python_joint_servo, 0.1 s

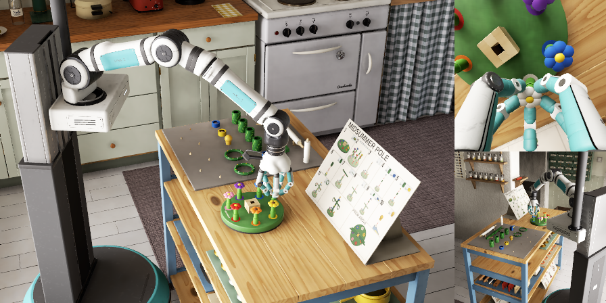R joints 15 64 61 0 54 -41, 725 -181 880, 0 0 -100, 90 43 0, 28, tips 0 -23 145, 21 -7 145, 13 17 145, -13 17 145, -21 -7 145. Torso joints 752. Base. Camera 740 -1981 2073, -8 86 -50, 100 9 -1
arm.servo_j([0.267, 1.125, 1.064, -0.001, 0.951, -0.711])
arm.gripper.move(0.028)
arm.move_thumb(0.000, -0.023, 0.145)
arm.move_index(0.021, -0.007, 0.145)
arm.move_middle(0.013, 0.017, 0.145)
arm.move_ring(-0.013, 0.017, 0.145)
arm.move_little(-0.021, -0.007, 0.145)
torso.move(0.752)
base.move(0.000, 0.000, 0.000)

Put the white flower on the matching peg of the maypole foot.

arm.servo_j([0.267, 1.128, 1.062, -0.001, 0.951, -0.711])
arm.move_thumb(0.000, -0.024, 0.145)
arm.move_index(0.022, -0.007, 0.145)
arm.move_middle(0.013, 0.018, 0.145)
arm.move_ring(-0.014, 0.017, 0.145)
arm.move_little(-0.022, -0.007, 0.145)
